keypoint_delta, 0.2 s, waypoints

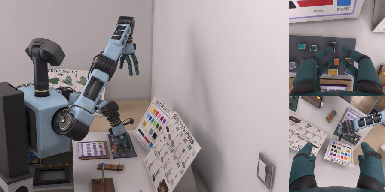R -77 468 1845, 0 100 0, -63 0 78, 112, tips 19 -66 131, 19 66 131, -19 66 131, -19 -66 131. L -79 888 1890, 35 93 8, 22 0 -97, 19, tips 19 18 131, 19 -17 131, -19 -17 131, -19 18 131. Base. Camera 931, 1 31 95, 100 -2 0

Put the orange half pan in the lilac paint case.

R500500500500500500500500500t500500500i500500500m500500500r500500500 L498515500501499496499499505t500500500i500500500m500500500r500500500 B500500500
